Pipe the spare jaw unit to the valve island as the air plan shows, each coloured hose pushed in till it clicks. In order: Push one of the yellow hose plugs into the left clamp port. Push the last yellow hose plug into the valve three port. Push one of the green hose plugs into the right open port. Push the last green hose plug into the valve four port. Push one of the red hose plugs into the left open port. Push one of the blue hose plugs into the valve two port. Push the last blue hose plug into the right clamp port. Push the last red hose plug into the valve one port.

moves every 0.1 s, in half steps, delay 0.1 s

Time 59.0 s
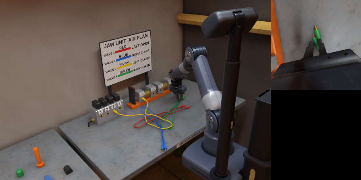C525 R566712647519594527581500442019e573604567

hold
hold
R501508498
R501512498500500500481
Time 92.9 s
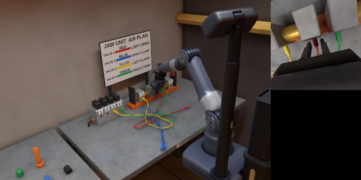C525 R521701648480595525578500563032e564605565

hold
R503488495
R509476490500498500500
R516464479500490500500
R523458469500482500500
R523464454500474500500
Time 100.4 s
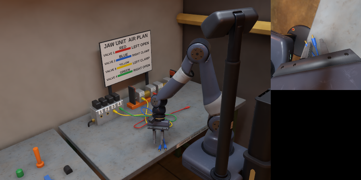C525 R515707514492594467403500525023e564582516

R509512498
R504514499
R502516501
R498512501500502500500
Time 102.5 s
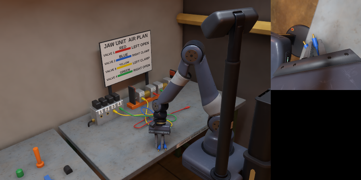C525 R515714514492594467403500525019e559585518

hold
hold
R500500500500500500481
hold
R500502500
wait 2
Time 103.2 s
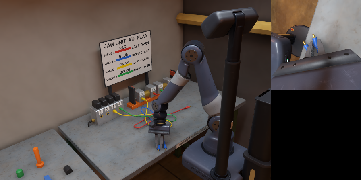C525 R515714514492594467403500525014e558585518

hold
R498496499500504500500
R492488500500510500500
R479474501500520500500
R470464502500530500500
R460466502499534502500
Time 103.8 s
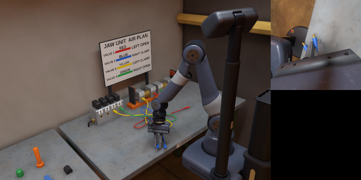C525 R513711514489594468406500533014e561584517

R454474500499536502500
R448480500500536500500
R446484502500536500500
R444486508499536502500
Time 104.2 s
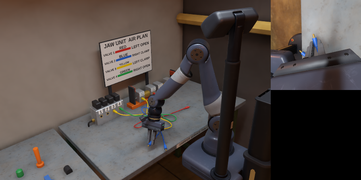C525 R501705514480594473420500560014e562583515

R447486513499536502500
R453486522500536500500
R454488533500538500500
R457488538500538500500
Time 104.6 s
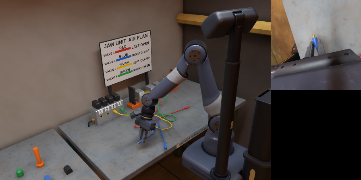C525 R491702517474594478436500577014e560584515

R458488540500538500500
R457488542502536501500
R457488542502536501500
R458488540500538500500
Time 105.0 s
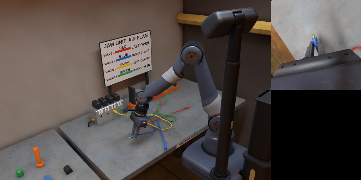C525 R481700526470594486461501592014e557585516

R460488541499538502500
R462488541499536502500
R463488544502536501500
R464490548502538501500
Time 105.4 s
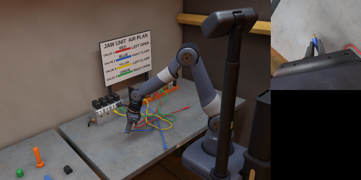C525 R472698535467594495488501599014e553587518

R468492549500538500500
R472494550500536500500
R473494553500536500500
R473494553500538500500
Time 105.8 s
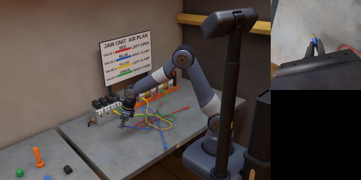C525 R464696546467594505516501599014e548590521

R473492553502538501500
R476494551502536501500
R476494551500536500500
R474494551500536500500
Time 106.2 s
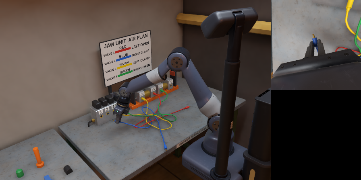C525 R458695557470594514543500590014e543594524

R474494551502536501500
R474498551502536501500
R475504547499532502500
R478516542499526502500
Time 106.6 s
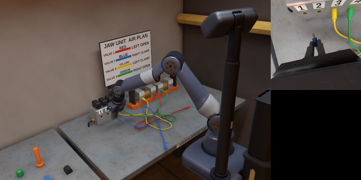C525 R452695568475594522566500575014e536600528

R480526534500520500500
R485524523502512501500
R492518512502506501500
hold
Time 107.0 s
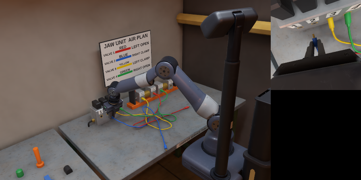C525 R447700576479594526577500563014e529607532

R502500501
hold
R502498501
hold
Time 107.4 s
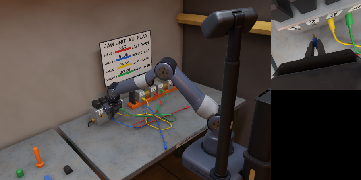C525 R447701577479594526578500563014e529608532

hold
hold
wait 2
R502498509
R501498519
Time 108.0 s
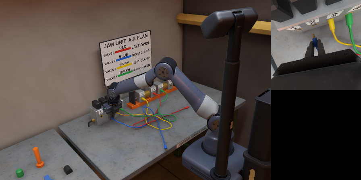C525 R447701577479594526578500563014e529608532

R500498523
R501498521
R497498518
R494498513
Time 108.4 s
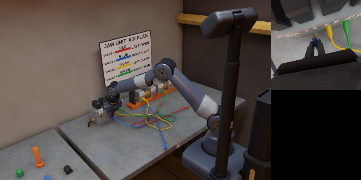C525 R446701582479594526578500563014e528610534

R495498509
R496498507
R495498509
R495498509
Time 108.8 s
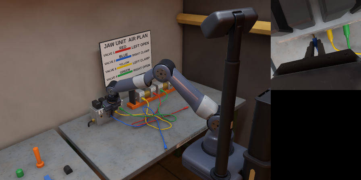C525 R445701584479594526578500563014e528611535

R494500507
hold
hold
hold
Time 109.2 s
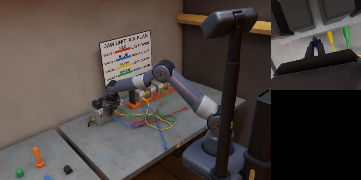C525 R444701585479594526578500563014e527612536

R494500509
R490500516
R487500517499500502500
R485500519
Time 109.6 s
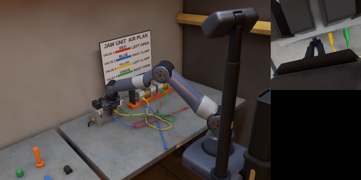C525 R444701585480595525578500563014e526613536

R488500515
hold
R496500505
R503500497
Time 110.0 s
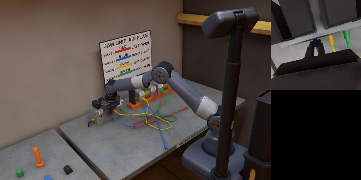C525 R443701586480595525578500563014e525615537

R505500495
hold
hold
R502498499500500500518
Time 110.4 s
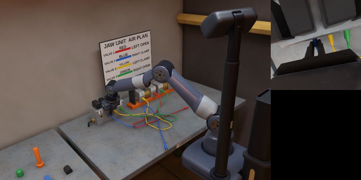C525 R443701586479594526578500563014e526613537

hold
hold
hold
hold
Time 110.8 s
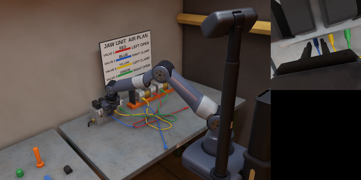C525 R443701586479594526578500563032e526613536

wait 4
R504496499
hold
hold
hold
R507488498
R510476492500498500500
